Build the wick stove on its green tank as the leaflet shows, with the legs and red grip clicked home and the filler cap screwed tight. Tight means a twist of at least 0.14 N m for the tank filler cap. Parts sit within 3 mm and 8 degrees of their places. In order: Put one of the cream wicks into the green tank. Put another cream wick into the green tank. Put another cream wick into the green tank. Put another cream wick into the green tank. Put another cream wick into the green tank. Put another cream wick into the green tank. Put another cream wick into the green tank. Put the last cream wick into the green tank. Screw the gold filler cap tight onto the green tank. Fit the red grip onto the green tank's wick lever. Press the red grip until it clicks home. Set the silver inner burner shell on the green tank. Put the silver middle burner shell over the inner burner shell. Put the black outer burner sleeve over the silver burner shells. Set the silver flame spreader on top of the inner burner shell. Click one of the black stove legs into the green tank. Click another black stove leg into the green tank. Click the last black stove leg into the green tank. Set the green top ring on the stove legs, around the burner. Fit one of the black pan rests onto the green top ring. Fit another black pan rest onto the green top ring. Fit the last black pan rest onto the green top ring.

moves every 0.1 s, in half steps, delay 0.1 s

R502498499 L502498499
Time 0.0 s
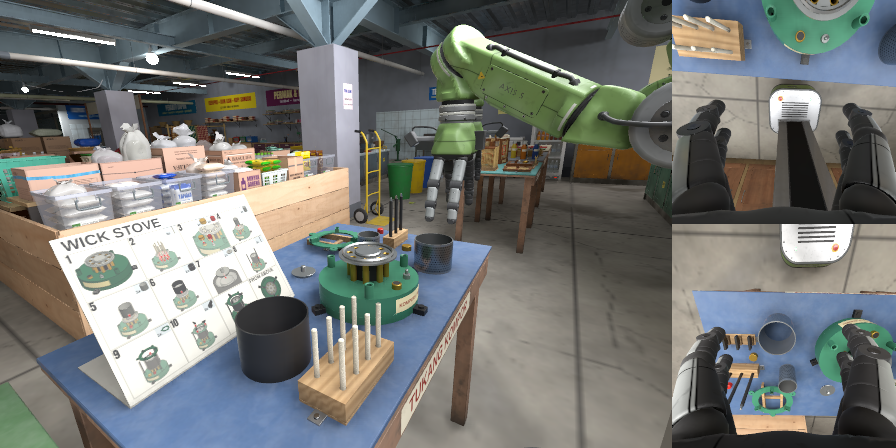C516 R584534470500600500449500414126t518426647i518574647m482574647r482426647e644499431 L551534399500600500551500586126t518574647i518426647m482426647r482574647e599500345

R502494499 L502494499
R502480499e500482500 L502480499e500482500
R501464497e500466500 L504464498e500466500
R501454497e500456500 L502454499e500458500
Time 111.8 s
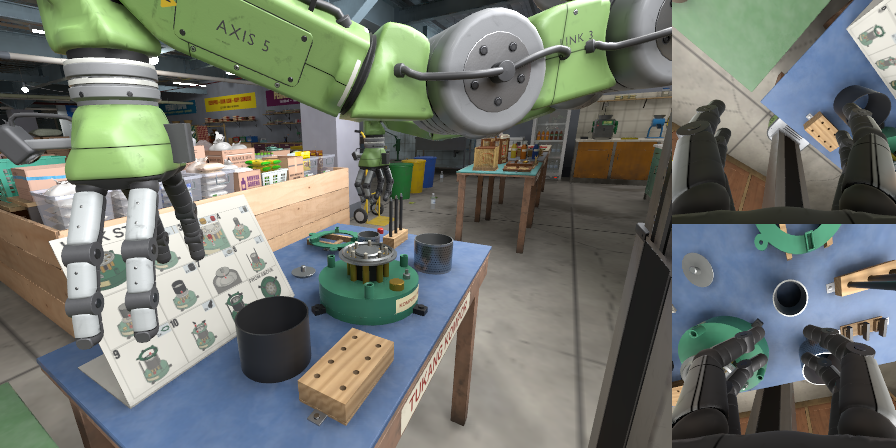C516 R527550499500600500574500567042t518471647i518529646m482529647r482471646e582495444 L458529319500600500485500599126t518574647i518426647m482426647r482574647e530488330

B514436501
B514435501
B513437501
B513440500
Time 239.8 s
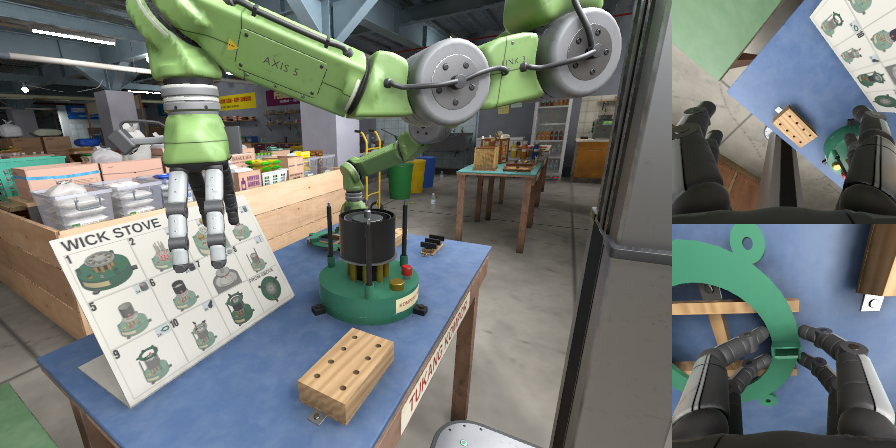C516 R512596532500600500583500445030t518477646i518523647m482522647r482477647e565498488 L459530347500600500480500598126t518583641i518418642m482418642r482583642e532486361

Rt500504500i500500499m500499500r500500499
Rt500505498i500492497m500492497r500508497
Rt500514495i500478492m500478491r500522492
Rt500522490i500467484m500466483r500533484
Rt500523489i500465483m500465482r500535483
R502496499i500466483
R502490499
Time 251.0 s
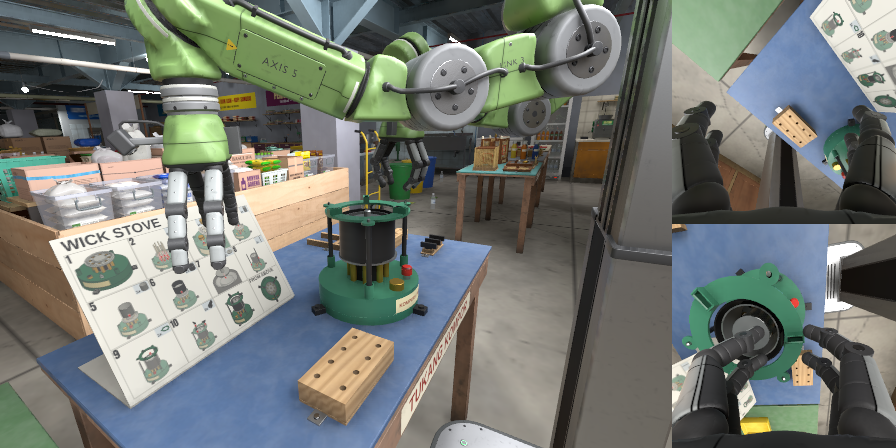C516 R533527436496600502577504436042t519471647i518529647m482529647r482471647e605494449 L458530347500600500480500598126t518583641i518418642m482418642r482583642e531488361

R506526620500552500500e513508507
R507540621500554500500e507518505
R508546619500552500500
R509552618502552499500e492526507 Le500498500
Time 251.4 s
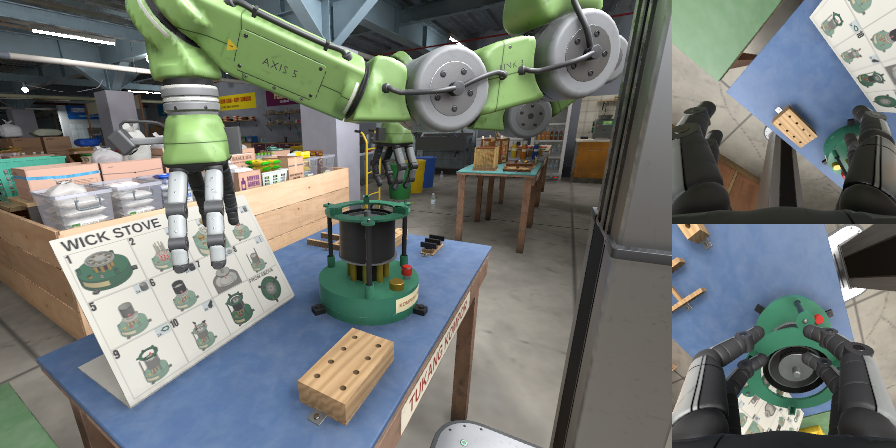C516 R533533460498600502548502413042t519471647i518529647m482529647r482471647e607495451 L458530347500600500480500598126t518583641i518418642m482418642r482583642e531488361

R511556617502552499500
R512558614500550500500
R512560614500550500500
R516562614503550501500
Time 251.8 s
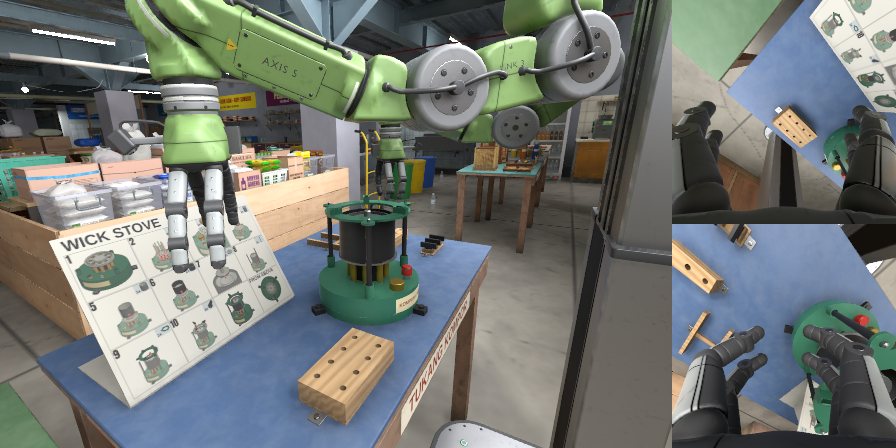C516 R535546487500600501510501400042t519471647i518529647m482529647r482471647e603503454 L458530347500600500480500598126t518583641i518418642m482418642r482583642e531488361

R520564612503548501500
R524566607501548502500
R528570606501548502500
R534574600501546502500
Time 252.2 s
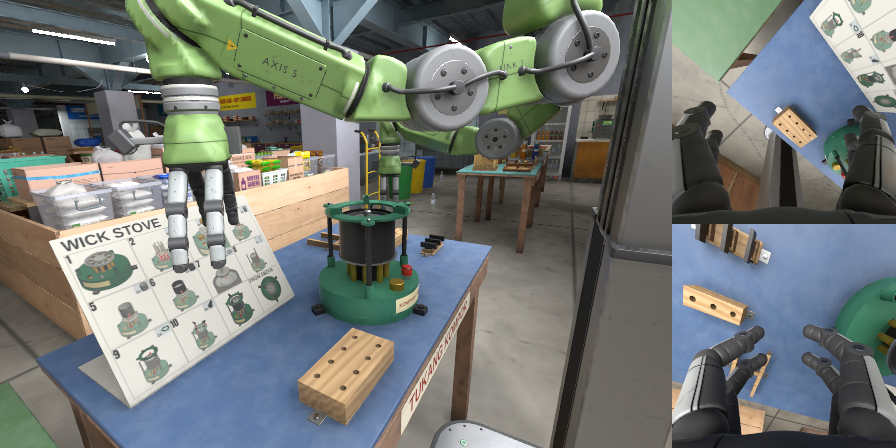C516 R539558506500600500479500402042t519471647i518529647m482529647r482471647e599508458 L458530347500600500480500598126t518583641i518418642m482418642r482583642e531488361

R539578593501544502500
R547584579503542501500
R549586560503536501500
R540576535503524501500
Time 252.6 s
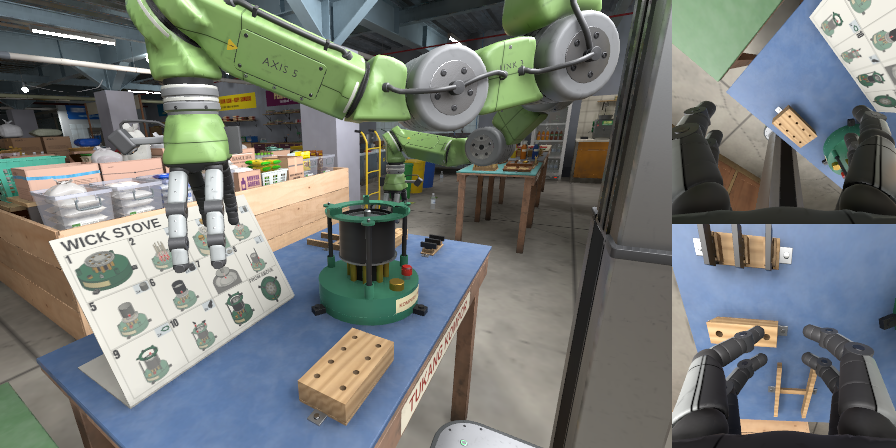C516 R548575524500600499451500413042t519471647i518529647m482529647r482471647e597512465 L458530347500600500480500598126t518583641i518418642m482418642r482583642e531488361

R524558514503512501500
R511532503
hold
hold
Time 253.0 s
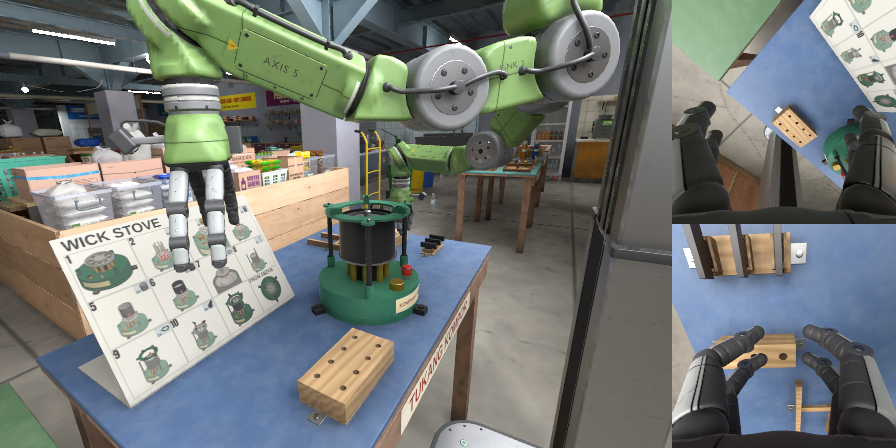C516 R552585528500600500444500417042t519471647i518529647m482529647r482471647e598515467 L459530347500600500480500598126t518583641i518418642m482418642r482583642e532488361

hold
hold
hold
B495500500
B482500500
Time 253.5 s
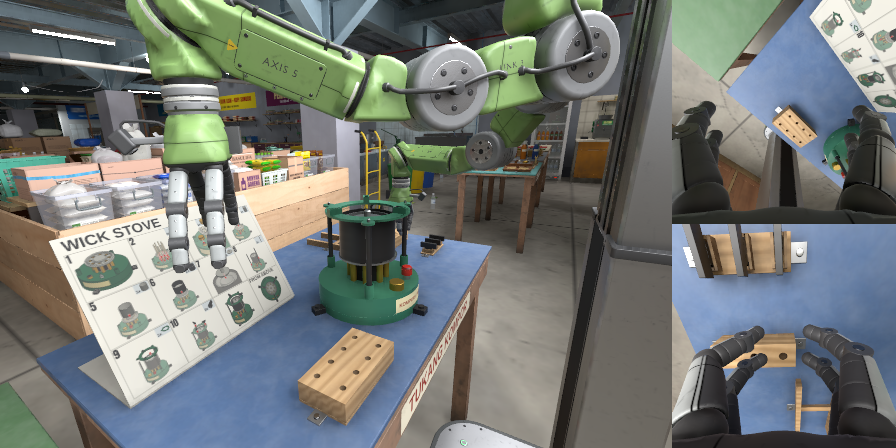C516 R552585528500600500444500417042t519471647i518529647m482529647r482471647e598515466 L459530347500600500480500598126t518583641i518418642m482418642r482583642e531488361

B466501501
B454501501
B450501501
B455501500
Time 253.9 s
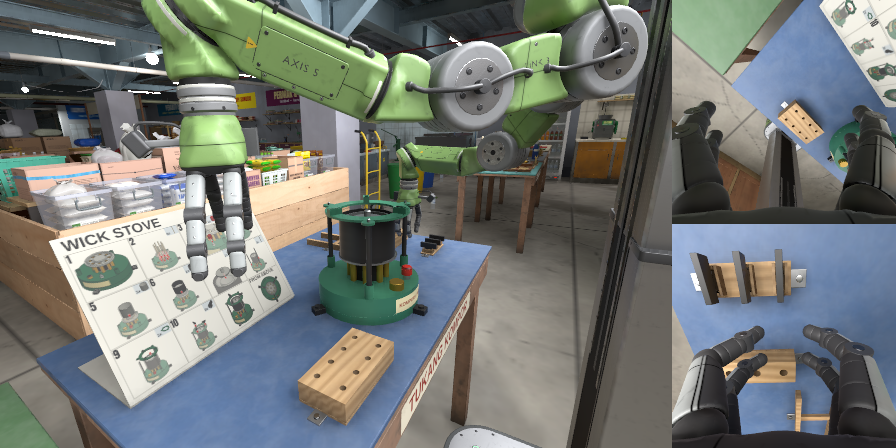C516 R560586522500600500444500417042t519471647i518529647m482529647r482471647e609515459 L467530341501600500480500598126t518583641i518418642m482418642r482583642e542488354

B468501500
B486500500
hold
hold
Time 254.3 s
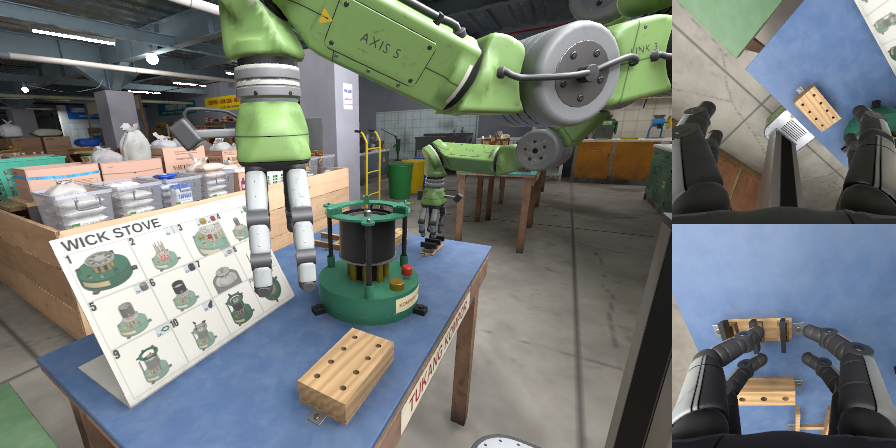C516 R575584512499600501444500417042t519471647i518529647m482529647r482471647e620515453 L483528331499600501480499598126t518583641i518418642m482418642r482583642e553488347

hold
hold
hold
hold
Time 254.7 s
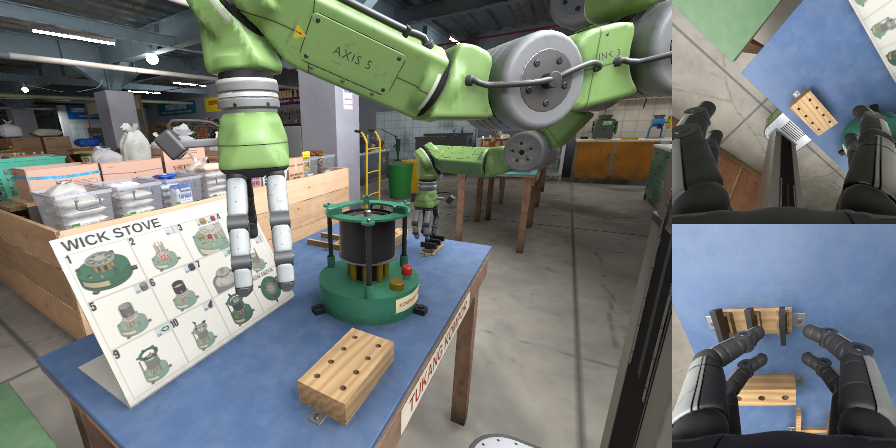C516 R571586515500600500444500417042t519471647i518529647m482529647r482471647e619515453 L478530334501600500480500598126t518583641i518418642m482418642r482583642e553488347

hold
hold
hold
hold
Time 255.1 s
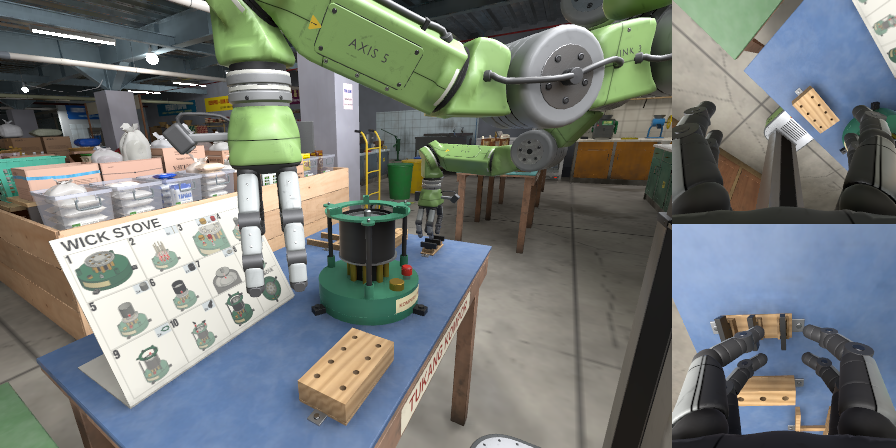C516 R573585514500600501444500417042t519471647i518529647m482529647r482471647e620515453 L481529333500600500480500598126t518583641i518418642m482418642r482583642e553488347

R503500501t500506500i500494500m500494500r500506500
R504500500t500511500i500489500m500489500r500511500
Rt500504499i500493498m500493498r500507498
R502506499t500501500i500498500m500498500r500501500
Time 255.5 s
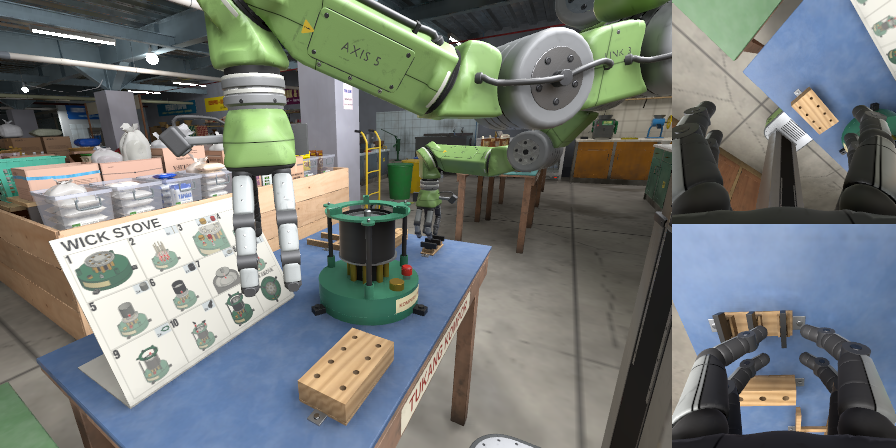C516 R572585514500600500444500417032t519477647i518524647m482524647r482476647e619515453 L480530333500600500480500598126t518583641i518418642m482418642r482583642e553488347

R500526500t500501500i500499500m500499500r500501500
R498544501t500508498i500490497m500490497r500510497
R501544502t500501500i500498500m500498500r500501500
R503534501t500501500i500498500m500498500r500502500
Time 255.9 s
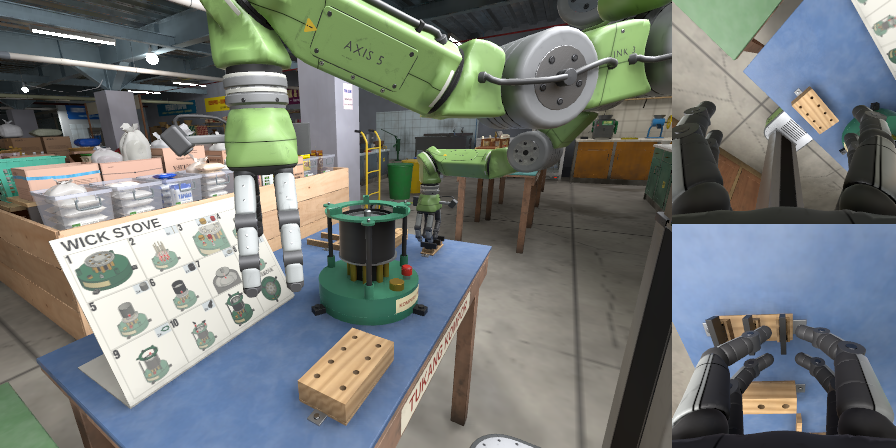C516 R572590514500600500444500417022t519481646i518519646m482519646r482481646e619516454 L480530333500600500480500598126t518583641i518418642m482418642r482583642e553488347

R504518500t500506499i500491498m500492498r500508498
Rt500501500i500499500m500499500r500501500
R502498499t500505499i500493498m500492498r500507498
Rt500497501i500506502m500505502r500495502
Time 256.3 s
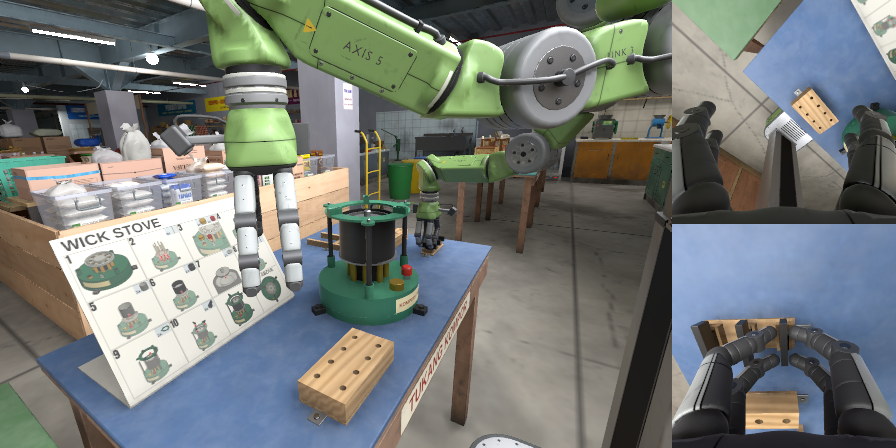C516 R573595515500600500444500417011t519485645i518512645m482513645r482487644e619517454 L480530333500600500480500598126t518583641i518418642m482418642r482583642e553488347

Rt500500501i500501502m500502502r500498502
Rt500502501i500499502m500499502r500500502
Rr500503501
Rt500504500i500495500m500495500r500504500
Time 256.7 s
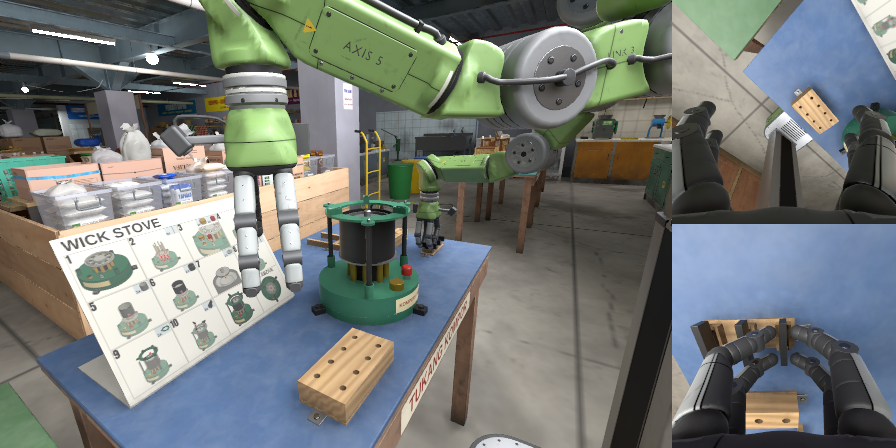C516 R573595515500600500444500417013t519485646i518514647m482514647r482485646e618517454 L480530333500600500480500598126t518583641i518418642m482418642r482583642e553488347

Rt500504500i500494500m500495500r500505500
Rt500504500i500494500m500495500r500505500
Rt500501500i500498499m500498499r500502499
Rt500506497i500489494m500489494r500510495
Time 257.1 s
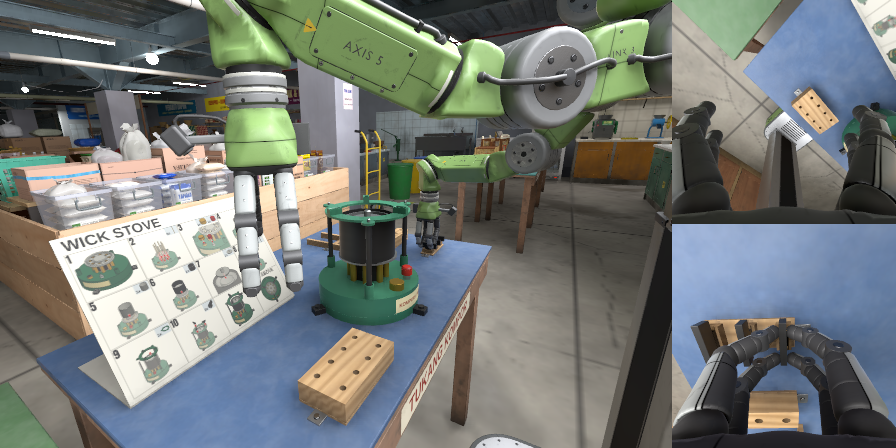C516 R573595515500600500444500417005t519489647i518510648m482510647r482489647e619517454 L480530333500600500480500598126t518583641i518418642m482418642r482583642e553488347

Rt500513493i500480489m500480489r500519490
Rt500517491i500476486m500476487r500524487
R502494499t500516492i500477487
R502470499r500523488
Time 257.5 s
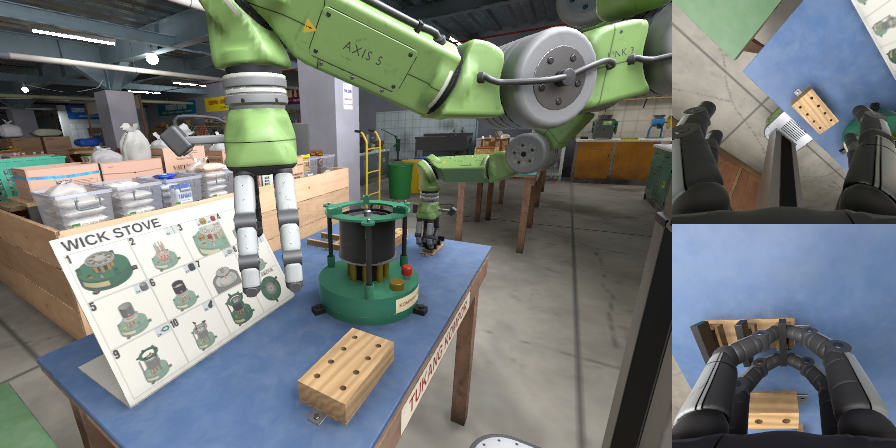C516 R573595515500600500444500417002t519490646i518508646m482508646r482490646e619517454 L480530333500600500480500598126t518583641i518418642m482418642r482583642e553488347

R499442498
R490414490500496500500
R480396475499490498500
R463392456499484498500
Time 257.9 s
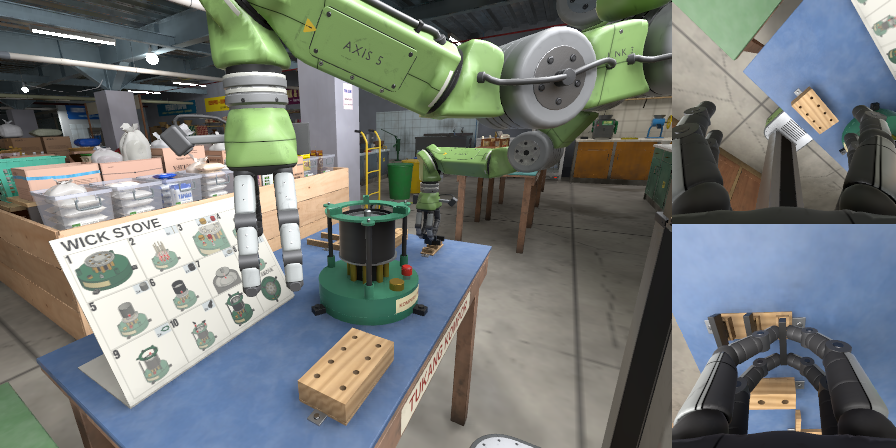C516 R572585514500600501445500416002t519490646i518508646m482508646r482490646e619515453 L480530333500600500480500598126t518583641i518418642m482418642r482583642e553488347

R449400443497480499500
R439408433497476499500
R434414429498474501500
R431422423500472500500
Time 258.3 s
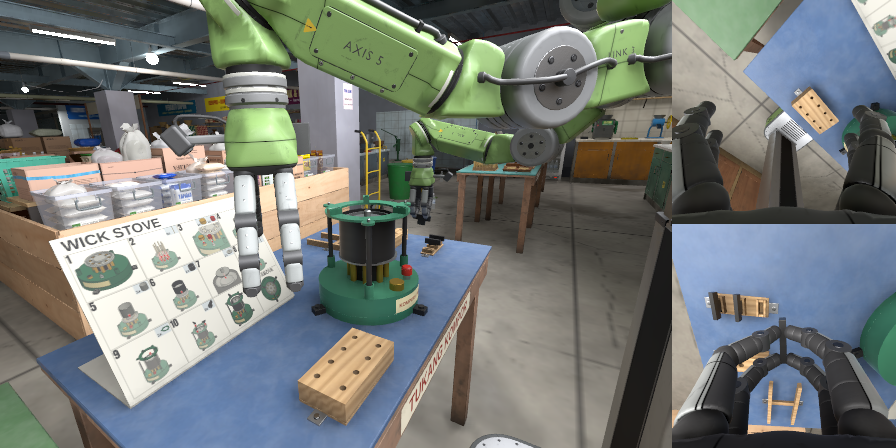C516 R562564503500600501457501410002t519490646i518508646m482508646r482490646e618511450 L480530333500600500480500598126t518583641i518418642m482418642r482583642e553488347

R429426420497472499500
R426430417497470499500
R424432418498470501500
R426434417498470501500
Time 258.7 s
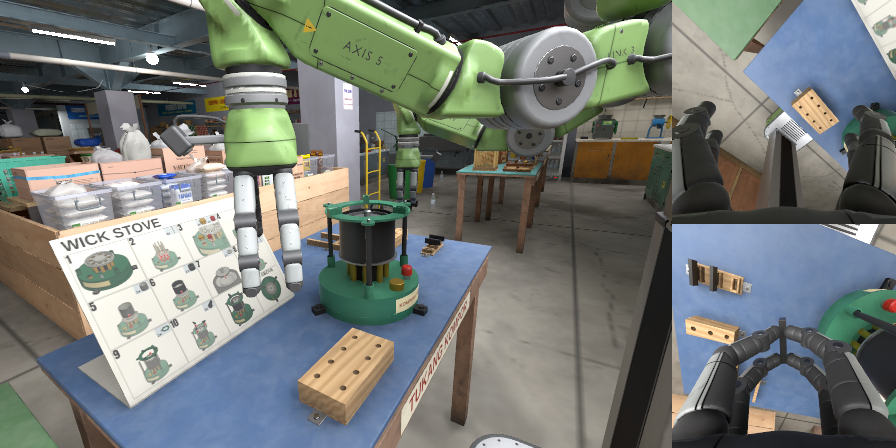C516 R547548487500600501475501403002t519490646i518508646m482508646r482490646e612505449 L480530333500600500480500598126t518583641i518418642m482418642r482583642e553488347

R425436416498470501500
R424440414498470501500
R424442414498468501500
R424444414498468501500
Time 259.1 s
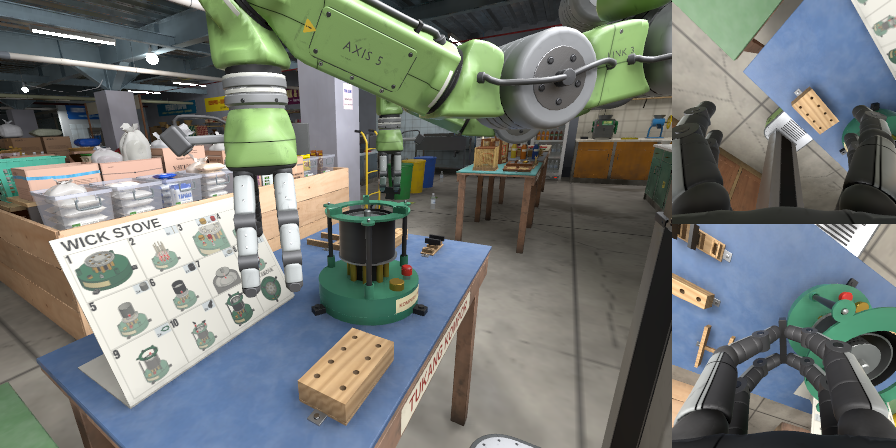C516 R529534467500600501500501400002t519490646i518508646m482508646r482490646e598495446 L480530333500600500480500598126t518583641i518418642m482418642r482583642e553488347

R424446414498468501500
R421450413498468501500
R421458413498468501500
R420470411499468503500
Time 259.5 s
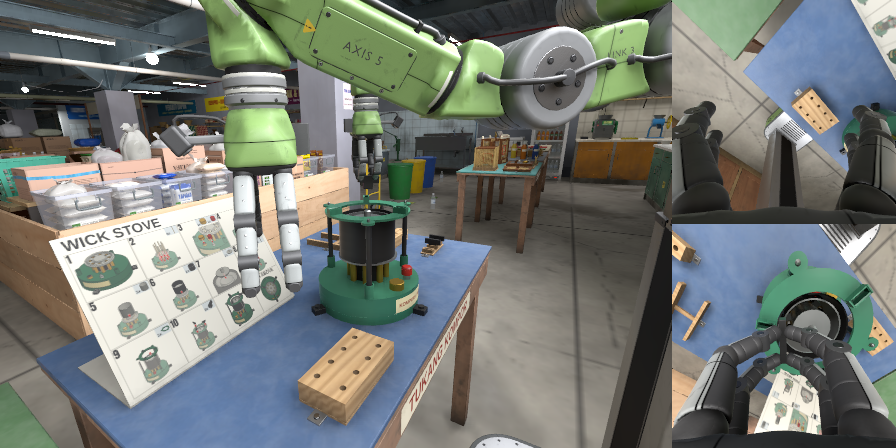C516 R514525451501600500520500402002t519490646i518508646m482508646r482490646e587487442 L480530333500600500480500598126t518583641i518418642m482418642r482583642e553488347

R424486414499470503500
R440514430499474503500
R457538450499482503500
R480548475499490503500
